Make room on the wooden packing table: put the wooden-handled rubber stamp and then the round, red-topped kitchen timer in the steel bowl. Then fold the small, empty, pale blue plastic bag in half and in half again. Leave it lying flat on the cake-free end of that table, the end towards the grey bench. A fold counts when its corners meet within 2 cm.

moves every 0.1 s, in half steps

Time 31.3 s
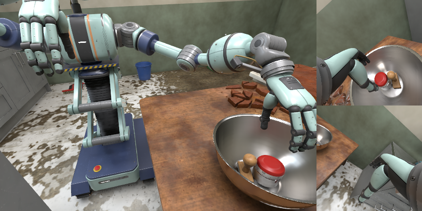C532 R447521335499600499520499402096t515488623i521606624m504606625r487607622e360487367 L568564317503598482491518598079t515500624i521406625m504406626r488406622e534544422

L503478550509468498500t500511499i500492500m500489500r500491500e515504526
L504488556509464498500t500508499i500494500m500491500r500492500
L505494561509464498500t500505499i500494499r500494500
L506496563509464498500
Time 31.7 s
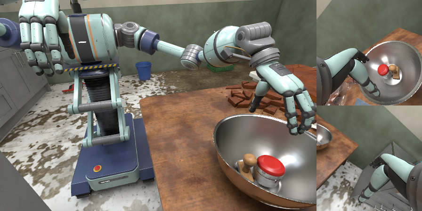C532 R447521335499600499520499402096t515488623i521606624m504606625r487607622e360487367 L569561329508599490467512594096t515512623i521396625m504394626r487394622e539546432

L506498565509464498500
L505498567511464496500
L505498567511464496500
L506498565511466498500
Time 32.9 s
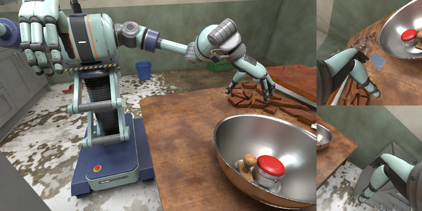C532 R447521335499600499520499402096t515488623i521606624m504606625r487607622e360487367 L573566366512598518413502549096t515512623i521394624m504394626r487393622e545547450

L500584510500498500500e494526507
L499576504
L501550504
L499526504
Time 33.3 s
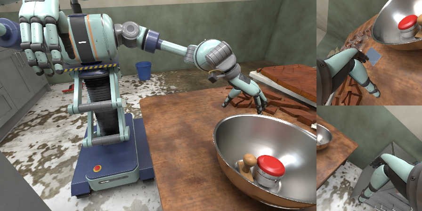C532 R447521335499600499520499402096t515488623i521606624m504606625r487607622e360487367 L573581367512598518412501548096t515512623i521394624m504394626r487393622e545550454

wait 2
L500498502
hold
Lt518489503i501494497m500497499r500500499
Lt546463498i502484492m500485497r499493497
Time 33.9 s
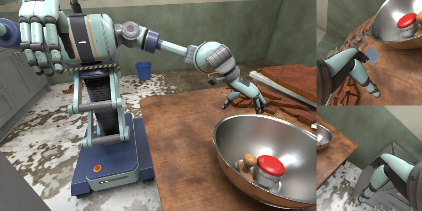C532 R447521335499600499520499402096t515488623i521606624m504606625r487607622e360487367 L573582367512598518412501548096t518511624i521393624m504393626r487393622e545551454

Lt559433481i504470481m501473492r498480491
Lt540413460i504472480m501464484r497474487
Lt500417454i503483485m501470482r496472481
Li502493493m500483488r497485488
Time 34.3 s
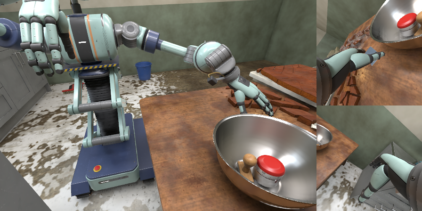C532 R447521335499600499520499402096t515488623i521606624m504606625r487607622e360487367 L573582367512598518412501548048t579423589i526363604m504356611r484367608e545551454

Lt480475486i501496495m500491491r498490491
Lt489492497r499495494
Lt494496499i500498498
Rt518509502i501507497m500503500r500501500 Lt496498499
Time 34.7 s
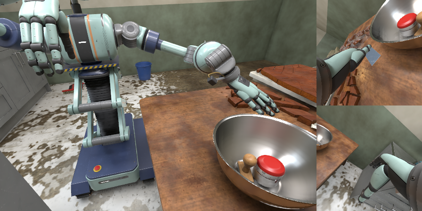C532 R447521335499600499520499402096t515488623i521606624m504606625r487607622e360487367 L573582367512598518412501548028t558397575i526361603m504347602r482356598e545551454

Rt548539497i502520490m500516497r499508497 Lt500500499i500496496
Rt560569479i504529482m500529491r498521491 Lt499500500
Rt538589459i505531476m500538481r497526486 Li500497496
Rt500581455m501530481r496527481 Li501497496
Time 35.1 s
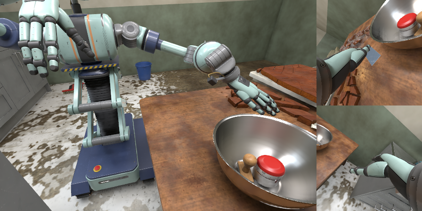C532 R447521335499600499520499402069t578550607i525633608m504635617r486626614e360487367 L573582367512598518412501548029t556397575i526358600m504347602r482355597e545551454

Rt482551469i502510489m501516488 Li501496495
Rt481524486m500507493r498510491 Li501496496
Rt488508497r499505495 Li500498497
L499502504i500498498
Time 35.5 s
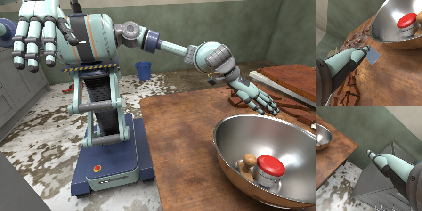C532 R447521335499600499520499402029t559602575i526640601m504652603r483644599e360487367 L573582367512598518412501548030t555396575i527356596m504347602r482355597e545551454

Rt496502500m500501499 L499516504i500501501
Rt498501499 L499534504
Rt499501499 L500558502
Rt498501499 L500572502
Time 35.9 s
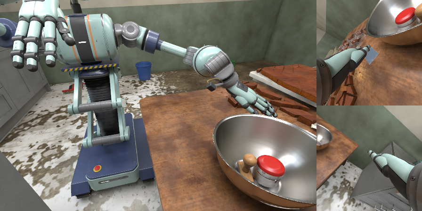C532 R447521335499600499520499402028t556604575i526640601m504653602r482645597e360487367 L573589367512598518412501548029t555396575i527356597m504347602r482355597e544553455

Rt496502500 L499570504
Rt501500500 L499556504
Rt501499500 L497540503
Rt502499500 L499530504
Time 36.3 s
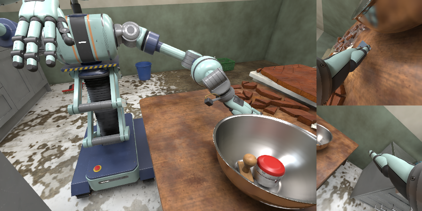C532 R447521335499600499520499402028t556604574i526640601m504653602r482645597e360487367 L573602368511598518412501548029t555396575i527357597m504347602r482355597e543557456

Rt499500500i500503496 L500526502
L500522502
L500512502
Rt501500500 L499506504
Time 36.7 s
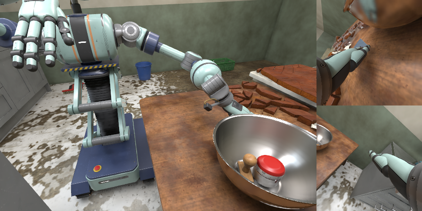C532 R447521335500600499520499402028t555604574i526640601m504653602r482645597e360487367 L573606367512598518412502548030t555396575i527356596m504346601r482355597e542559456

Rt501500500
hold
Lm501501502
Li501502502e485522478
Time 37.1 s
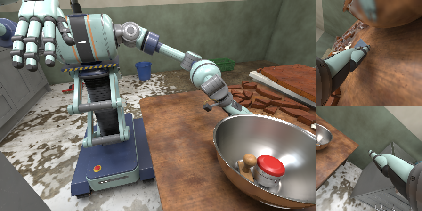C532 R447521335500600499520499402028t556604574i526640601m504653602r482645597e360487367 L573606367513598517412503548031t555396575i526355596m504346600r482355597e542559456

Rt501499500 Lm501502503e477538476
Rt501500500 Le471548475
Rt499500500 L497504503e465554472
Rt499500500 Lm500503503e464552469
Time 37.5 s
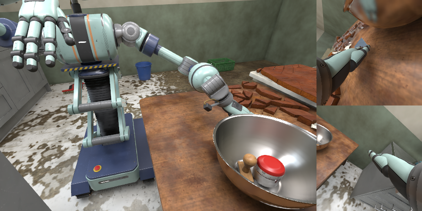C532 R447521335499600499520499402028t556604574i526640601m504653602r482645597e360487367 L573606367513598517412503548030t555396575i527356596m505346601r482355597e538567455

Li501502502e462550469
Le461546466
Le457546463
L497506505i501502502e456542461
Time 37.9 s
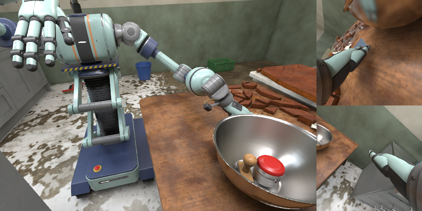C532 R447521335500600499520499402028t555604574i526640601m504653602r482645597e360487367 L573606367513598517412503548030t555396575i527357596m504346601r482355597e531576452

L495506503503500503500m500503503e454540461
L493506513503506503500i501502503e466532480
L487508532502518502500m500504504e485522519
L483508549502528502500
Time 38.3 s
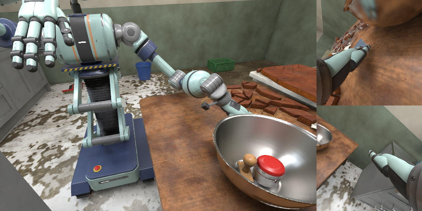C532 R447521335499600499520499402028t555604574i526640601m504653602r482645597e360487367 L572606370514598516415504553031t555396575i527355595m504346600r482355597e525583453

L480508561502534502500m501504505
L479508563502536502500i500503504m501504505
L477510563502536502500i500504504
L478508559502538502500
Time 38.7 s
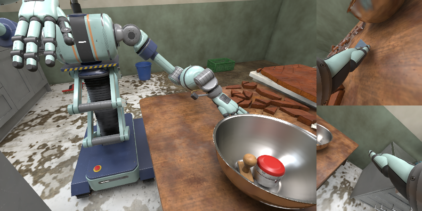C532 R447521335499600499520499402028t555604574i526640601m504653602r482645597e360487367 L568606381519598511431506572030t555396575i527356596m504346601r482355597e526584473

L479508555501540504500i501503503
L482508551501538504500i501504503m501504505
L483510549501538504500i501503503
L481510545502538502500
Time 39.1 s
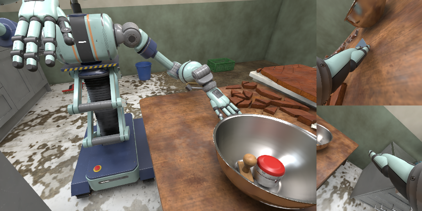C532 R447521335499600499520499402028t555604574i526640601m504653602r482645597e360487367 L565607391522598503454508588030t555396575i526357597m504346602r482355597e525581490

L481510539502538502500
L482508533501540504500i502503504
L483508529503540505500m502505505
L484510525502540502500
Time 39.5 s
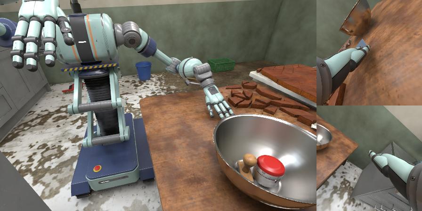C532 R447521335499600499520499402028t555604574i526640601m504653602r482645597e360487367 L561607397521598495480509598030t555396575i526357597m504346602r482355597e524578501

L483512519499540504500
R497510505498496500500 L482514514499540506500i502503503
R493528511496490501500 L484514509499540506500m502504504
R486552515491482502500 L483514502499540504500
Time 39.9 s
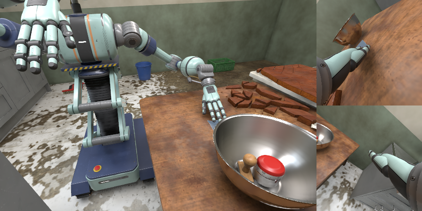C532 R446523336499600498524498403028t555604574i526640601m504653602r482645597e358488367 L558608400517597485507514599029t555396575i526357597m504347602r482355597e524574506

R481574520487474503500 L481514496499540506500
R480592524485468505500 L476514490501540506500
R482596525485466505500 L477514484501538506500m503504504
R484594523485466505500 L476514478499538506500i502503503
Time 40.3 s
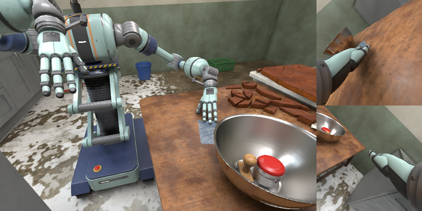C532 R442541340498599486544489411028t555604574i526640601m504653602r482645597e349497363 L554610397508597477533519592030t555396575i527357597m504347602r482355597e526573503

R489594522485466505500 L474514469499540506500
R491598521487468501500 L471514458501540504500
R494602519493468494500 L468512452501538504500
R496606516496466491500 L467514445501536506500
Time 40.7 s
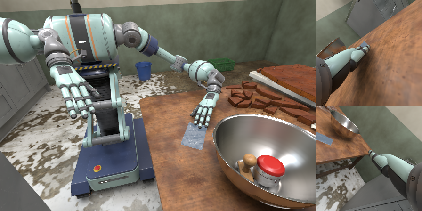C532 R440563344502597477565481426028t555604574i526641601m504653602r482645597e341509361 L548611388496596472556525579030t555396575i528356596m505347601r482355597e531573492

R501606515498466489500 L465514437501536506500i501503504m501504505
R506606512500468490500 L463512430501536504500
R510608510498468489500 L461510421502534502500
R512606509498468489500i501503496 L468502433502526500500i500504505m500505506
